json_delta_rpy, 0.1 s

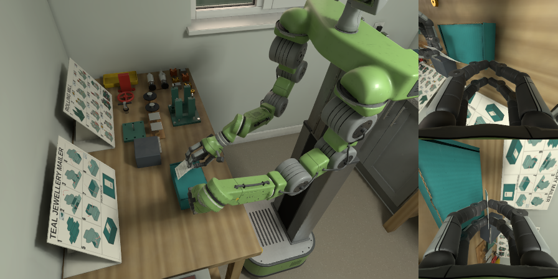R 513 -19 1003, 79 3 -61, 61 1 79, 0, tips 18 -7 146, 18 6 147, -18 7 146, -18 -6 146. L 533 153 1000, 10 -50 -86, 0 87 -50, 0, tips 18 8 146, 18 -5 146, -18 -7 146, -18 7 146. Base. Camera 665 683 1893, -21 -66 -72, -96 27 4

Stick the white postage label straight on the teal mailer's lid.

{"right": {"position": {"x": -0.8, "y": 0.4, "z": -2.7}, "rotation": {"roll": 0.1, "pitch": 0.7, "yaw": -0.1}}}
